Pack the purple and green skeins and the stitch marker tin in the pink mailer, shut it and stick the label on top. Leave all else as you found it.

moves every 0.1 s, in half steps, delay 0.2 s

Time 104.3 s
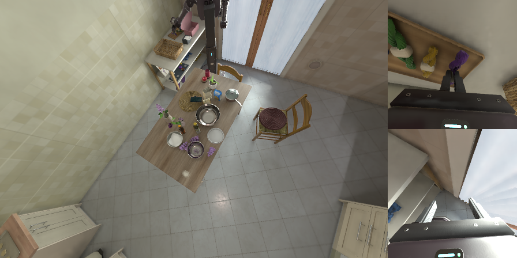C568 R553851860493585552599500513080e553804741 L347872849464592518460502408009e392787763

L566472419503510488500e525482411
L579476428502508490500
L587478440503506492500
L595482452501506493500
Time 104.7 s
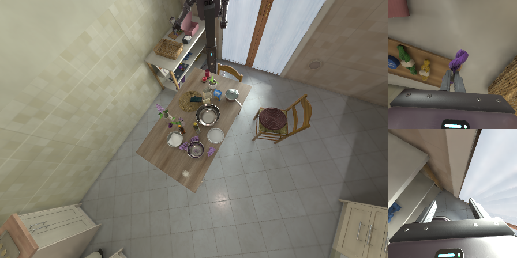C568 R553851860493585552599500513080e553804741 L358864830475594523453509412009e395782742

L600484463500506496500
L603486475501504497500
L606488487503504497500e538502467
L605488505504504498500e530508484
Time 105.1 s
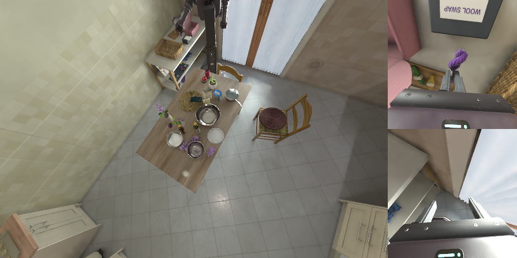C568 R554851860493585552599500513080e553804741 L378859819481595525449512415009e403779728

L602490521502506499500e515516504
L592492543502506499500e503532530
L584492563503504501500e499548551
L572494575501506502500e503562569
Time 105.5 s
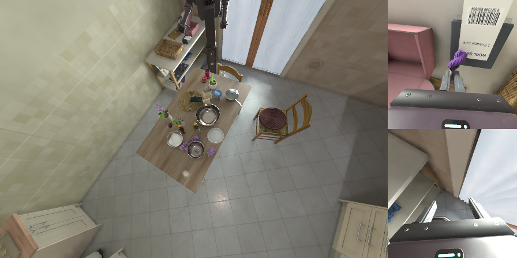C568 R554851860493585552599500513080e553804741 L401857820483595527446514417009e409781724

L562494584503506501500e513568582
L555496591503506501500e523568588
L548496595503506501500e527560593
L541496595503504503500e524546595
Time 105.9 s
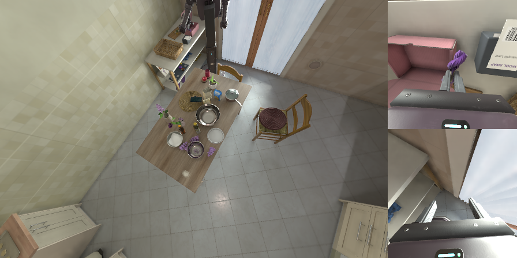C568 R554851860493585552599500513080e553804741 L417856836483594529443515419009e410794738

L535498596503504503500e515534594
L533500595503506501500e507520592
L529502588503506501500e499508584
L521508561503504501500
